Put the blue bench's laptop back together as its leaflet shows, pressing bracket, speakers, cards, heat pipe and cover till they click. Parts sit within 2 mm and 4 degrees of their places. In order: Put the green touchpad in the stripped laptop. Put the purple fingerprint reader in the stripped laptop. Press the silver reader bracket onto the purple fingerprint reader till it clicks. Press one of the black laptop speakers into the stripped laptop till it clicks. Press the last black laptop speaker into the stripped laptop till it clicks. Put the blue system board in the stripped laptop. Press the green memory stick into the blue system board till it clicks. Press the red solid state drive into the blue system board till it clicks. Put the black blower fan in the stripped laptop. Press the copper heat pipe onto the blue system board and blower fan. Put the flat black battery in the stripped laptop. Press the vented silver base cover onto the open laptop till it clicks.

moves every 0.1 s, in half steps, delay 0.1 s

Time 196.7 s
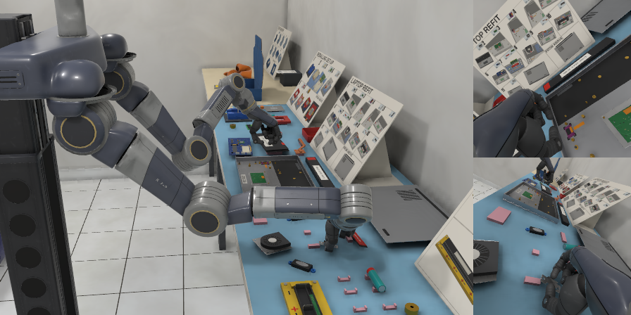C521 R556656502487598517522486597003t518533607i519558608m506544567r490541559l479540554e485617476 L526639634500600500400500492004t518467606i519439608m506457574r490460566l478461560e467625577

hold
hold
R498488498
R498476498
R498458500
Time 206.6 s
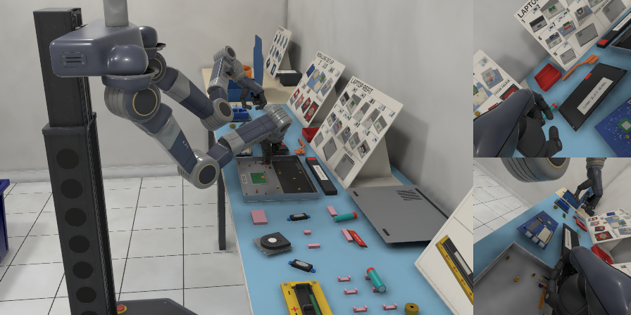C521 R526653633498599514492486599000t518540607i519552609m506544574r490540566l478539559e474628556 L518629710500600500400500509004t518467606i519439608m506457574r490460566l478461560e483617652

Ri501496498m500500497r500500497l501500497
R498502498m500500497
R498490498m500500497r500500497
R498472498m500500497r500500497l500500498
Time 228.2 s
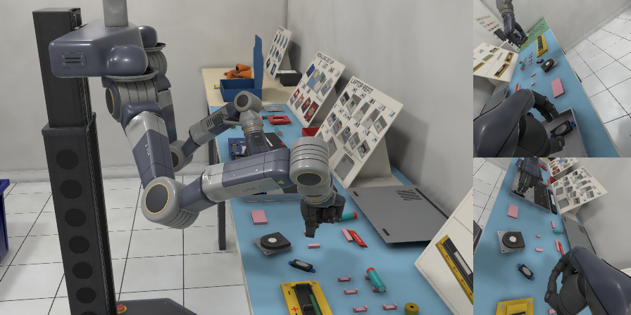C521 R540629467500600500542500591000t518540606i519550607m507545563r490543556l478542551e468609465 L514644570502600495474505596031t515479625i524432626m506433626r491460566l479461559e451640614

L496512500500502500500t500491498i500503499m500503499r499500499l500500499
L496520500t500498500i500498500m500498500r499500501l500500501
L498524500500502500500r500500501
L498522500
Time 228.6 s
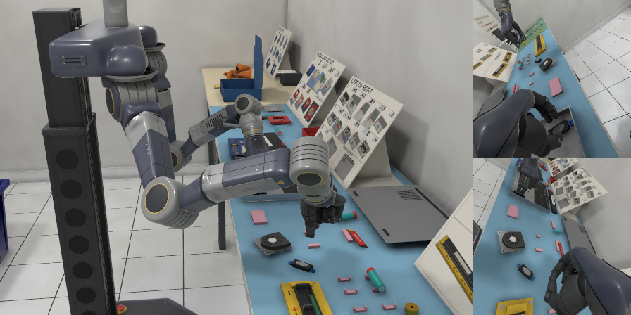C521 R540629467500600500542500591000t518540606i519550607m507545563r490543556l478542551e468609465 L514647570502600495475505597023t515473624i524434625m506434625r490460566l479461559e450641615

L498516502
L498508502
L498506502
Lm500498501
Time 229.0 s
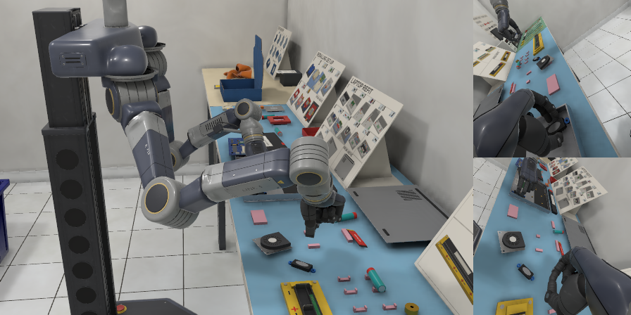C521 R540629467500600500542500591000t518540606i519550607m507545563r490543556l478542551e468609465 L514650570502600495476505597025t515474624i524433625m506434624r490460566l479461560e448641616

hold
Lt500496500i500503500m500501501
Lt500495500i500504500m500502501
Lt500495500i500504500m500503501
Lt500496500i500504500m500504501
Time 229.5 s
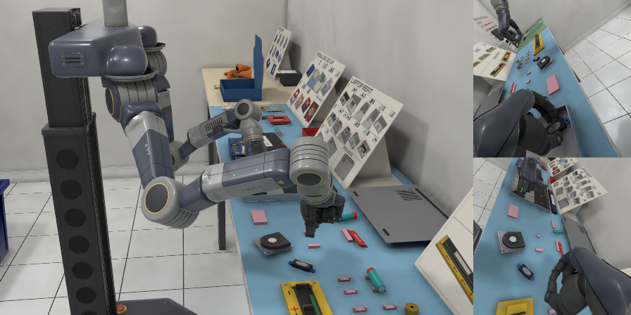C521 R540629467500600500542500591000t518540606i519550607m507545563r490543556l478542551e468609465 L514650570502600495476506597019t515470624i524436625m506436625r490460566l479461560e448642616

Lt500501500i500504500m500504500
Li500499500m500505500
L496504502t500495499i500501500m500501500
Lt501489497i499502499m500501499r500500497l500500498
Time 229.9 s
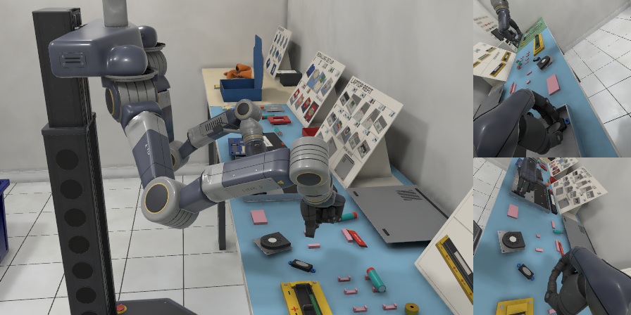C521 R540629467500600500542500591000t518540606i519550607m507545563r490543556l478542551e468609465 L514650570502600495476506597018t515472625i524438625m506440626r490460566l479461560e448642616

Li499504499l501500497
Lm500502499r500500497
Lt500492498i500504499r500500497l501499497
Lr500500497
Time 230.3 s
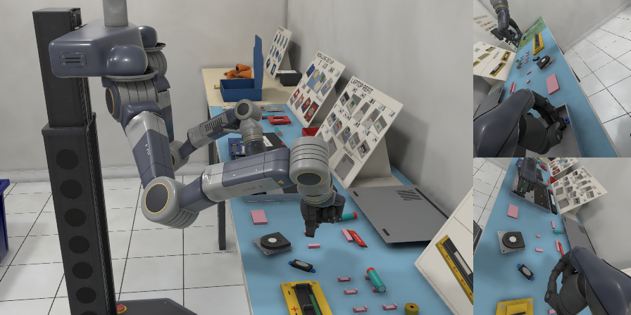C521 R540629467500600500542500591000t518540606i519550607m507545563r490543556l478542551e468609465 L514650570502600495475505597016t516469624i523438625m506439625r490460563l479461557e448642616

hold
Lr500500497l500500498
L496500500502500496500
L494500500502500492500
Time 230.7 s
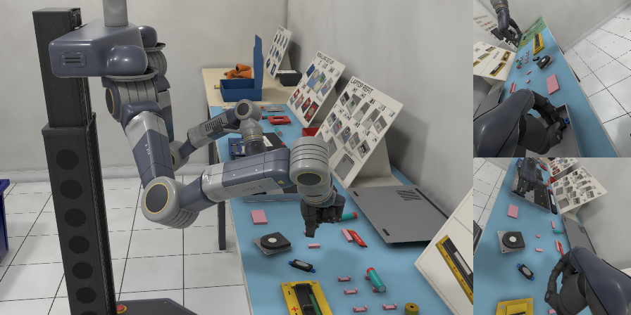C521 R540629467500600500542500591000t518540606i519550607m507545563r490543556l478542551e468609465 L514650570503600495475505597016t515469624i524438625m506439625r491460559l479460554e448642616

L494498500504502490500r499499499l500499499
L494496500503502488500
L494496500503500488500
L494496500503500488500r500498499l500499499
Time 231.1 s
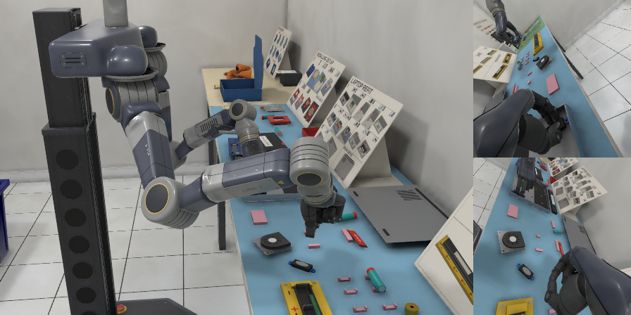C521 R540629467500600500542500591000t518540606i519550607m507545563r490543556l478542551e468609465 L514650570511599497476505597016t515469624i524438625m506438625r490459558l478459553e446642617

L494498500502504490500
L496498500502508494500
L498498500500512498500
L498498500500514500500
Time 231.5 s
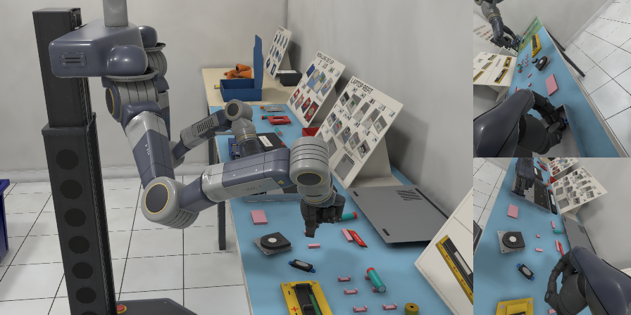C521 R540629467500600500542500591000t518540606i519550607m507545563r490543556l478542551e468609465 L514650569517599498482505598016t515469624i524438625m506438625r490458557l478458552e444643618

L498500500500512500500
L498500498500512500500
L498498498500512500500
L498500498500512500500
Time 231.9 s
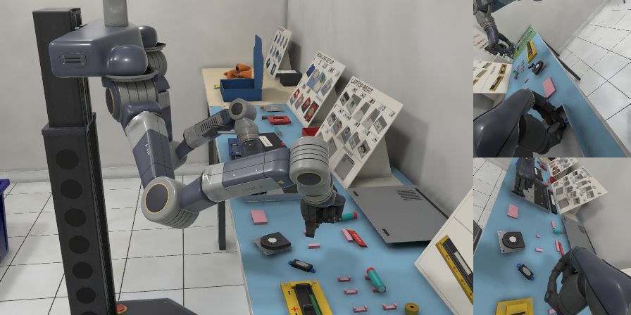C521 R540629467500600500542500591000t518540606i519550607m507545563r490543556l478542551e468609465 L514649569517599497490505599016t516469624i524438625m506439625r490458557l478458552e446642617

L498500498
hold
hold
L498500500498496498500
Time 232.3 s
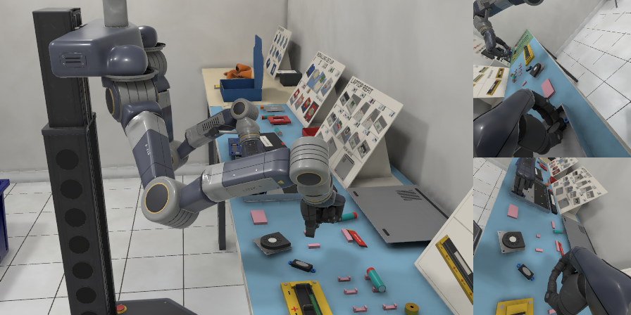C521 R540629467500600500542500591000t518540606i519550607m507545563r490543556l478542551e468609465 L514649569516599496494505600016t516470624i524438625m506440625r490458557l478458552e447642617

L498500500498492498500
L496500500500488498500m500501500
L496500500500488498500
L496498502500490494500
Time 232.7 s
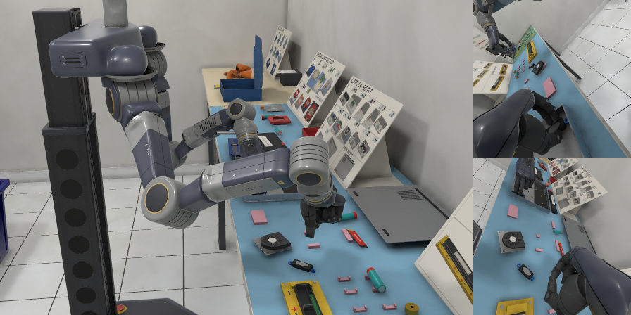C521 R540629467500600500542500591000t518540606i519550607m507545563r490543556l478542551e468609465 L513649569518598497487505599015t515469624i524438625m506440625r490458557l478458552e445642618

L494498502502492492500
L494498500502494490500
L496498500502498492500t502494499i499504499m500502499
L496498500502500494500
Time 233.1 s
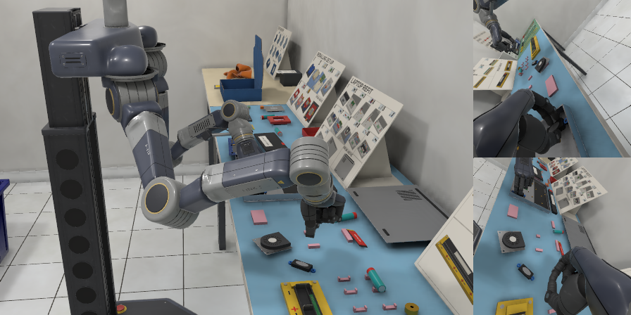C521 R540629467500600500542500591000t518540606i519550607m507545563r490543556l478542551e468609465 L513649569524597499483505598013t514468624i524439625m506440625r490458557l478458552e442643619

hold
Lt503493499
hold
L498500502500504500500
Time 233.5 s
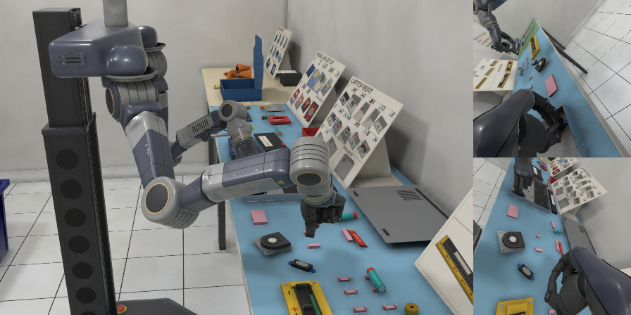C521 R540629467500600500542500591000t518540606i519550607m507545563r490543556l478542551e468609465 L513649569526597500483505598013t514468624i523439625m506440625r490458557l478458552e441644620

L498500500500508500500
L498500500500510500500
L498500500498512500500
L498500498498512500500
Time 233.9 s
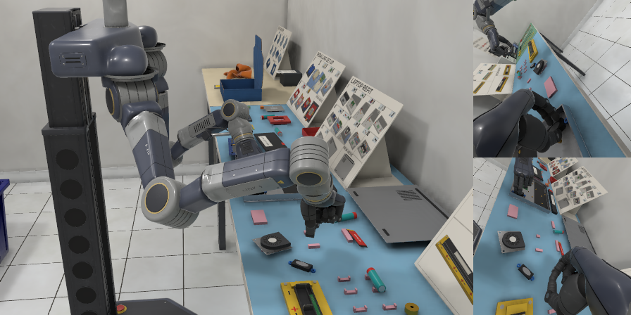C521 R540629467500600500542500591000t518540606i519550607m507545563r490543556l478542551e468609465 L513649569525597497490505599012t515468625i523440625m506442624r490458557l478458552e443643619

L498500498500510500500t501493498
hold
hold
hold
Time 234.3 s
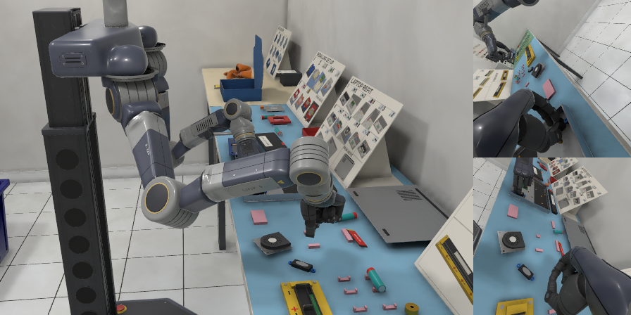C521 R540629467500600500542500591000t518540606i519550607m507545563r490543556l478542551e468609465 L513649569525597496494505600011t515468625i523441625m506442624r490458557l478458552e444643619

L500502498500498502500
L500502500498494504500
L500502500498492506500
L500504502498490508500
L500504502498488508500
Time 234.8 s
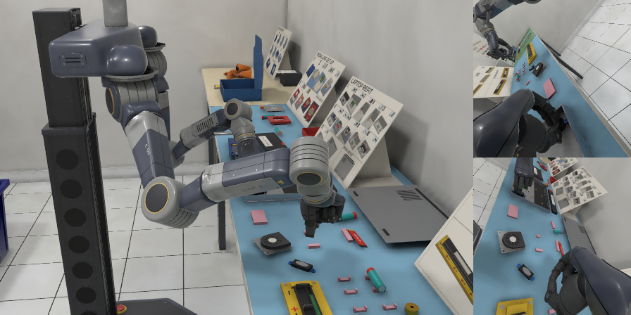C521 R540629467500600500542500591000t518540606i519550607m507545563r490543556l478542551e468609465 L513649569522598497490506599011t515468625i523441625m506442624r490458557l478458552e444643618

L500504502498488506500
L500502502500490506500t501492498i500502500m500501500
L500502502500492506500
Lt501496499i500499500m500498500r500501502l501501501
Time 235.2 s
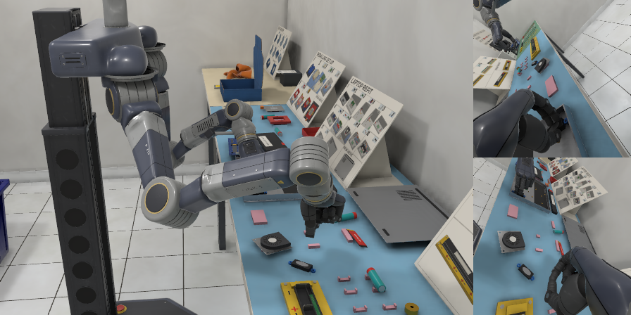C521 R540629467500600500542500591000t518540606i519550607m507545563r490543556l478542551e468609465 L513649569517598498482505598010t514467624i523441625m506442624r490458557l478458552e444643618

Lt501503500i500494501m500493501r500501504l501502505
Lt501507500i500491500m500490501r500502507l501503505
Lt501508500i501491501r500501506l500501505
Li501493500r500501504l500500504
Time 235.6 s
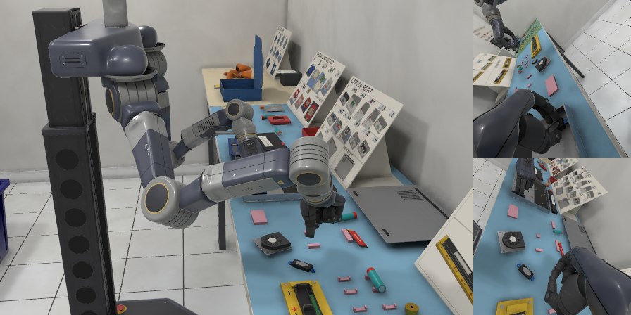C521 R540629467500600500542500591000t518540606i519550607m507545563r490543556l478542551e468609465 L514650569516599498480505598022t515471624i523435625m506434625r490460563l479461557e444643618

Li501496500r500500502l500500502
Lm500498500
Li500496501
L500498500498498504500
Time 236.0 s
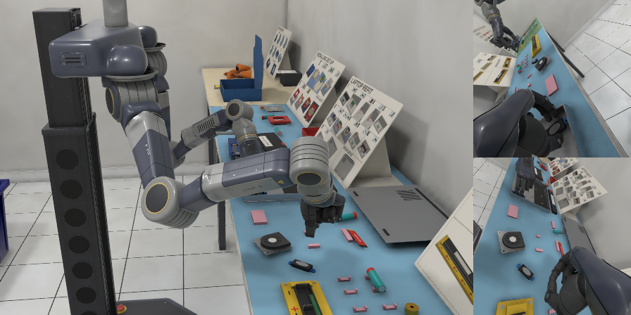C521 R540629467500600500542500591000t518540606i519550607m507545563r490543556l478542551e468609465 L514650569516599498480505598027t515475624i524433625m506432625r490460566l479461559e444643618

L500496502496498510500i500496501
L502496502497498512500t500499500
L502494502497496514500i501496500
L502494502497496514500i501496501
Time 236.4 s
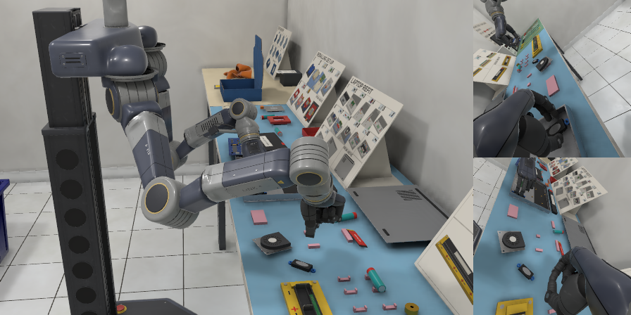C521 R540629467500600500542500591000t518540606i519550607m507545563r490543556l478542551e468609465 L514649569507600496478506597028t515475624i524432625m506431625r490460566l479461559e448642617

L502494502499496512500
Li500498501
hold
hold
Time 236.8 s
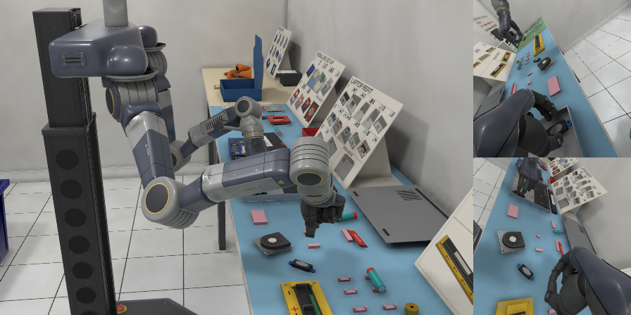C521 R540629467500600500542500591000t518540606i519550607m507545563r490543556l478542551e468609465 L514648570502600495476505597029t515474624i524430626m506431625r490460566l479461559e450641616

Li499500500
Li500501500
L498502502
hold
L498500502498500500500i500501499
hold
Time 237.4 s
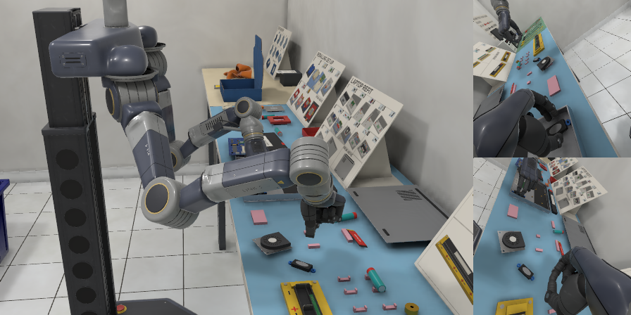C521 R540629467500600500542500591000t518540606i519550607m507545563r490543556l478542551e468609465 L514649570501600495476505597028t515474624i524431626m506431625r490460566l479461559e449641616

hold
L498504502502502500500
L498508500504502500500
L500510500504502500500
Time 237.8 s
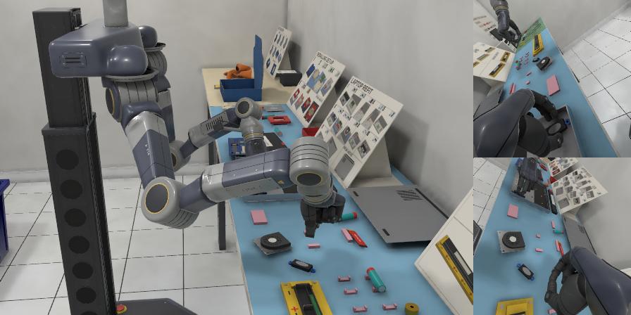C521 R540629467500600500542500591000t518540606i519550607m507545563r490543556l478542551e468609465 L514649570501600496476505597028t515474624i524432625m506432625r490460566l479461559e449641616

L500510500502504502500
L498510500502502502500i500499501m500498501
Lt500496500i500502501m500501502
Li500503500m500502501
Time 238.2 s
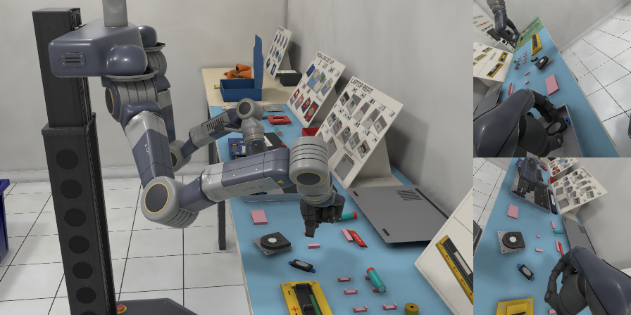C521 R540629467500600500542500591000t518540606i519550607m507545563r490543556l478542551e468609465 L514650570501600497478504597026t515474624i523433625m506434624r490460566l479461559e450641616

Lt500496500i500505500m500502501
Lt500496500i500505500m500503501
Lt500496500i500504500
Lt500501500i500501500m501503501
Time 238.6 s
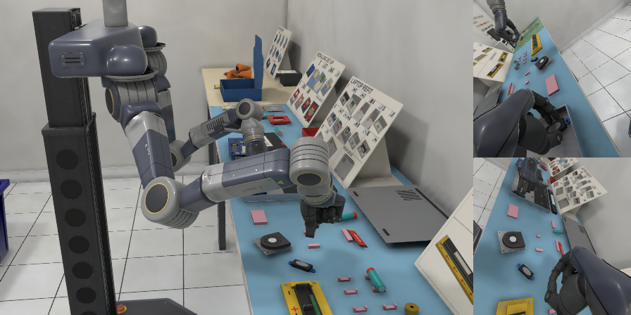C521 R540629467500600500542500591000t518540606i519550607m507545563r490543556l478542551e468609465 L514650569502600496478504597017t515470625i524438626m506438625r490460566l479461559e450641616

Lt500496499i500502499m500500499
Lt501492498i499504499m500502499r500500498l500499498
L496508504t501490498m500502499r500500497l501500497
Lr500500497l501500497
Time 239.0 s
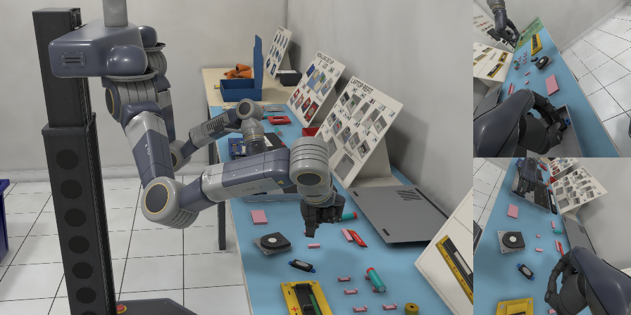C521 R540629467500600500542500591000t518540606i519550607m507545563r490543556l478542551e468609465 L514650569501600496478504597016t515470624i523439625m506438624r490460565l479461558e450641616

Lt501491498i500505499m500503499r500500497l501499498
Lr500500497l501500498
Lr500500497l500500498
hold
L496504502i499505498r500499497l500500498
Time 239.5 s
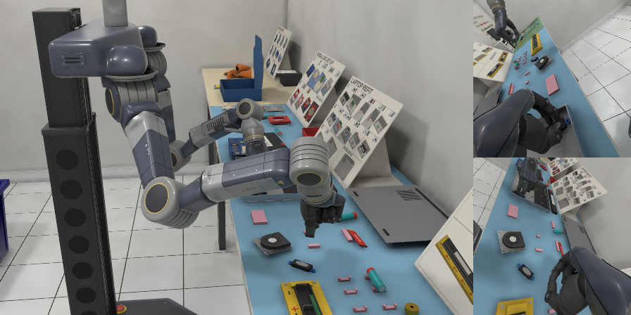C521 R540629467500600500542500591000t518540606i519550607m507545563r490543556l478542551e468609465 L514650569501600497478504597016t515469624i524439626m506438625r490460560l479460555e450641616

L496500502
L496496502r500499498l500499498
L496490502
L498488502m500504499r499499498
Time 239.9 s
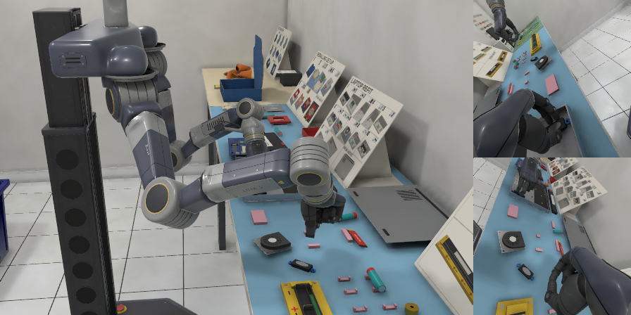C521 R540629467500600500542500591000t518540606i519550607m507545563r490543556l478542551e468609465 L514649569501600497478503597015t515469624i524439625m506438625r491459558l479460552e451641615

L498488502
Lt500496499m500501500r499499499l500499499
Lr500499500l500499500
Lt500498499i500501500m500501500
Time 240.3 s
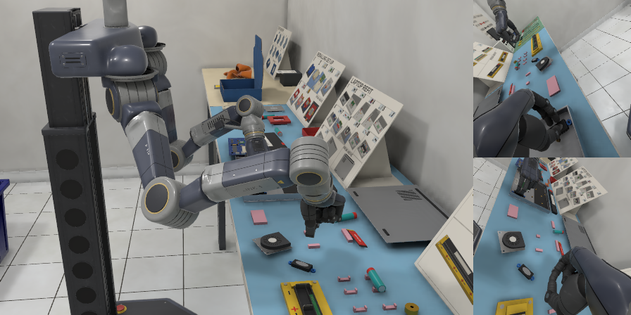C521 R540629467500600500542500591000t518540606i519550607m507545563r490543556l478542551e468609465 L514648570500600497478503597002t516460622i523444624m506442624r490458557l478458552e451641615

Li500502500r500499500
Ll500500499
Lt500499500m500501500
hold
Lm500501500
Lt499503503i501501502m500502502r500503510l501502509
hold
Lt499500502i500503501m500503501
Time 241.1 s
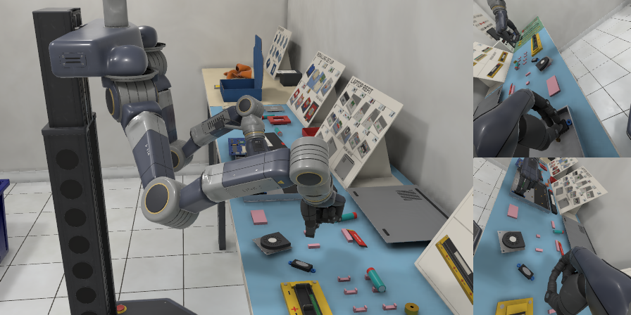C521 R540629467500600500542500591000t518540606i519550607m507545563r490543556l478542551e468609465 L514648570500600497478503597000t516460623i523445625m506444624r490458558l478459553e451641615

Rt502513492i502489493 Lt500495500i500504500m500505500
Rt502509499i500497504m500500505 Lt500495499i499503499m500503499
Rt501492514i498515517m499497526r500499501l500500501 Lt501491497i499506498m500505498r500499498l500500498
Rt497466519i501540520m498521554r500498503 Lt501491497i499506498m500505498r500500497l501500497
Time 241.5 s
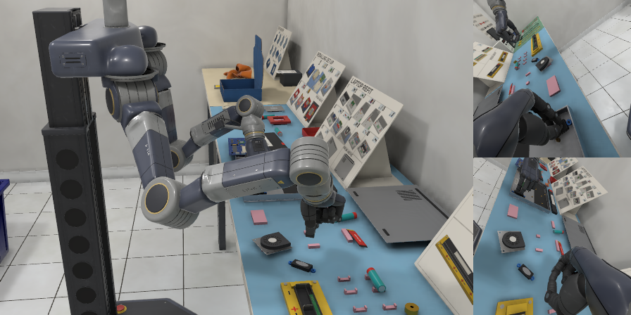C521 R540629467500600500542500591000t518540607i520550608m507545564r490543556l478542551e468609465 L514648570500600497478503597000t515459625i524448626m506448626r490460566l479461560e451641615

Rt497451513i504550510m498554555r500498507l501498505 Lm500504498r500500497
Rt499462504i505536499m501556533r500499505l501497506 Lr500500497l501499497
Rt500479498i504518496m502535508l500499504 Li498504498r500500497
Rt500490498m501518500r500500502l500500502 Lr500500497l500500498
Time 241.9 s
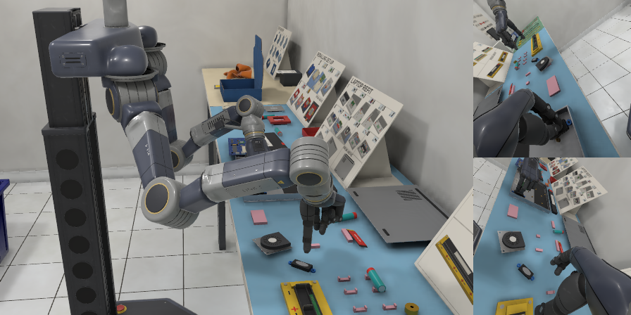C521 R540629467500600500542500591081t515497625i522599626m505588626r490541562l479540556e468609465 L514648570500600497478503597000t515457624i524450625m507449625r490460563l479460557e451641615

Rm500510500l500500502 Lr500500497l500500498
Rr500500502l501499503 Ll500500498
R496498506t499507501i500494501m500493499r500499502 L498494502t501488495i498506497m499506497r500499498l500499498
R495498516500498500500t499515501i500488501m500489499l500500501 L498482502t503478490i497511495m499510494
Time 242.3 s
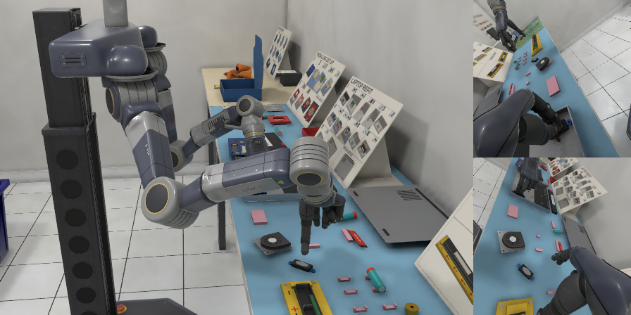C521 R540629467500600500542500591096t516488623i524606624m506606626r490541564l479539559e468609465 L514648570500600497478503597000t515457624i524450625m507449625r490460559l479460554e451641615

R489500531500494500500t500515501i500487501m500489500e490504498 L498468504t503478490m499509495
R485504553500490500500t500512500i500489500m500487500e480504493 L497450516500498500500t501500500i501493502m500491501r500500502l501500502
R479506571500486500500t500512500i500489500m500488500e478510497 L494442534t499532504i503467504m500466504r500501504l500501502
R474506587500482500500t500514500i500490500m500488500e482512501 L491458567500494500500t499545503i502453501m500453502l500502505
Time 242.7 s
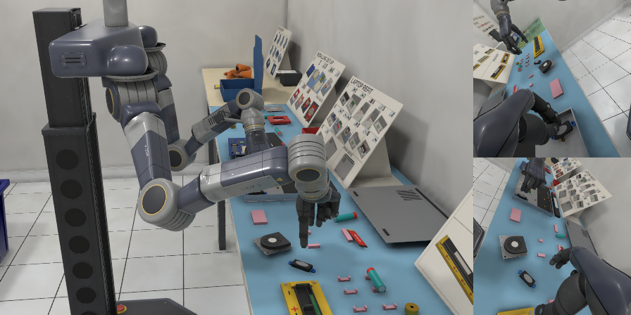C521 R538630473500600500538500592072t515504624i523591626m506592625r490540566l479539560e465610464 L514641571501600497477503597000t515455623i524448625m507448625r490459559l479459553e455639613

R475506593500482500500t500513500i500489500m500488500e488516507 L490480591500492500500t500547499i500463499m499465500l500501504
R476506585500484500500t500510500i500489500m500488500e497520514 L490492591500492502500t500529496i497477496m499478497r500500502l500501504
R480506577502486500500t500509500i500488500m500488500e501522518 L492494580500494502500r500500502e503504552
R480506573502488500500t500499500i500498500m500499500e503520518 L492496576502494500500t500505499r500500502e502506582
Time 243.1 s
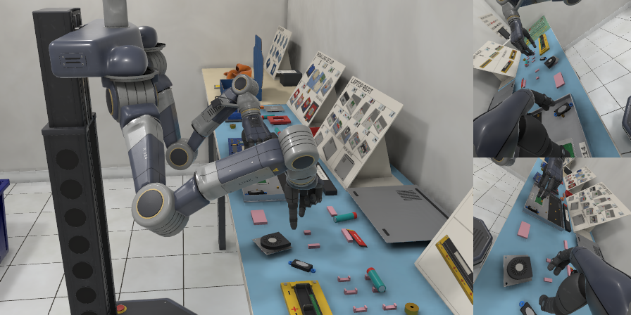C521 R533632495500600499524501597039t515521625i523575626m506574625r490540566l479539560e462615467 L512634590501600497472503596092t515506625i524400626m507400626r490460563l478461559e457639620

R480506573500486500500t501508498i500495499m500496499r500500499l500500499e505518518 L492498580502494500500r500500502e498504586
R478506575500486500500t500502500i500495500m500497500r500500501l501500500e509516518 L492494580500494500500e494498580
R478506579500486500500t500503500r500500501e511516519 L490494587500492502500r500499502e490494581
R476508585500484500500i500499500m500500501e515516521 L489494593500492502500e484492581
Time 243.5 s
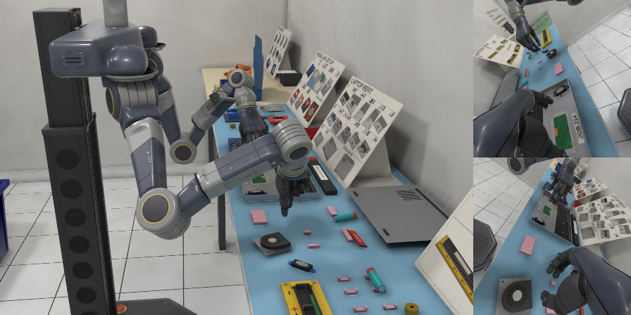C521 R529633511500600500514500599028t515526624i523568626m506568625r490540566l479539560e464618471 L511634607501600498467502594096t515509624i523397625m507397625r490460565l478461559e455640639

R474508591502482500500t501511497i500494498m500495498r500501498l500500499e519514523 L489494599500492500500e480488579
R475508593502482500500t500499500i500499500m501500500r499500500l499500500e521512525 L489494603500490500500e476484577
R475508595500482500500t500506499i500496499m500496499r500500499l500500499e527510527 L489494605502490500500e474482573
R473508595500482500500t499495502i500502501m500501501e531508528 L489494605502490502500e473478567
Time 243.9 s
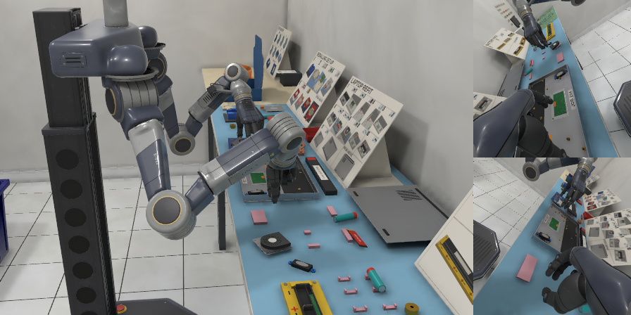C521 R523635531500600500500500600021t516529623i524565625m506566625r490540566l479539559e469621476 L508632629501600498461502592096t515509624i523397625m507397625r490459566l478461559e449637656

R473508595500482500500t500501500i500499500m500499500r500501500e533506528 L491494605500490502500e473476563
R473508595500482500500t500497501i500502501m500501501r500500501l500500501e538502530 L491494605500492500500e473474559
R473508595502482500500e540500534 L489492603502492500500e473470557
R475508593502482500500i500502500 L489492603502490500500e467464562
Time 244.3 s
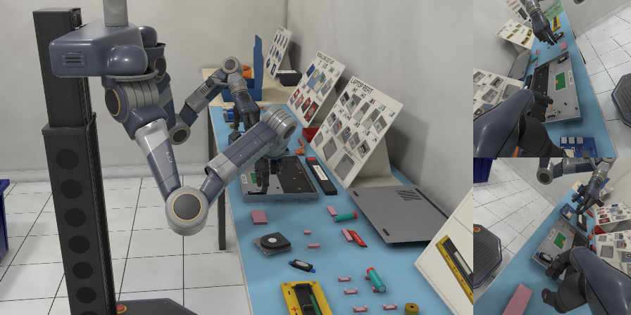C521 R518637550500600499488501599021t515529624i524565625m506566625r490540565l479539559e475622481 L507632650500600498456502590096t515509624i523397625m507397625r490459566l478461559e444633666

R478516579502484500500 L489492603502490500500e459454566
R483522561502488500500 L489494601500492500500e457446566
R488526537500494498500 L489494601500492500500e457440564
R495528512500498498500 L489492601502490500500e459434560
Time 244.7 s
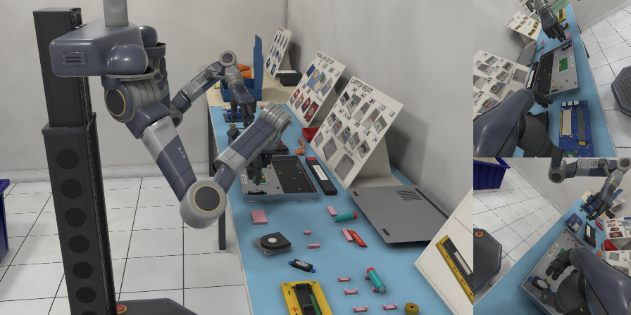C521 R514642570500600499475501597024t515527625i524566625m506566626r490540566l479539560e482622490 L504630676500600499449501586096t515509624i523397625m507397625r490459566l478461559e433619684

R498520498 L489492593502490500500e464434552
L490492583502492500500e474440541
L493494564e485456527
R500498498 L496496542502496500500e497474514
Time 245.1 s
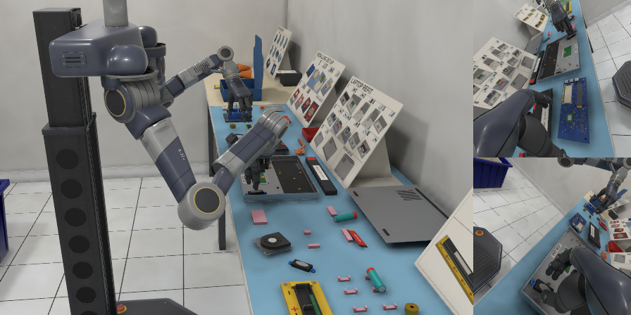C521 R513645570500600499475501597024t515527625i524566625m506566626r490540566l479539560e481624490 L502629694500600499444500583096t515509624i523397625m507397625r490459566l478461559e427609691

L497498520
hold
hold
hold
